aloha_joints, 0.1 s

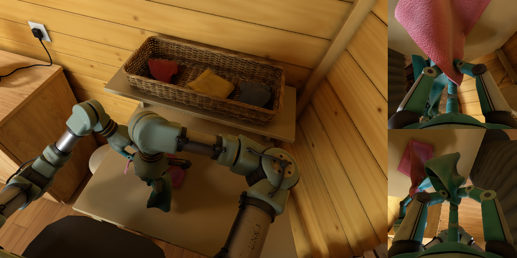R joints 89 18 -78 119 135 -120 -20, 379 -14 248, 0 6 -100, -95 31 2, 5, tips 0 -8 145, 14 8 141, -3 6 146. L joints 39 22 -24 107 112 -122 -76, 492 74 157, 8 -63 -77, 98 19 -6, 1, tips 0 10 148, 1 -6 147, -8 -4 148. Torso joints 347. Base. Camera 118 -174 874, 60 13 -79, 29 -95 7
[0.674, 0.391, -0.415, 1.863, 1.959, -2.130, -1.334, 0.00, 0.000, 0.010, 0.148, 0.001, -0.006, 0.147, -0.008, -0.004, 0.148, 1.554, 0.315, -1.362, 2.072, 2.356, -2.096, -0.348, 0.04, 0.000, -0.008, 0.145, 0.014, 0.008, 0.141, -0.003, 0.006, 0.146, 0.347, 0.000, 0.000, 0.000]

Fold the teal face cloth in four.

[0.819, 0.434, -0.520, 1.813, 2.068, -2.221, -1.232, 0.40, 0.000, -0.027, 0.119, -0.035, 0.021, 0.103, 0.035, 0.020, 0.102, 1.433, 0.327, -1.367, 2.120, 2.207, -2.055, -0.253, 0.23, 0.000, 0.022, 0.122, -0.011, -0.006, 0.122, 0.034, -0.020, 0.103, 0.347, 0.000, 0.000, 0.000]
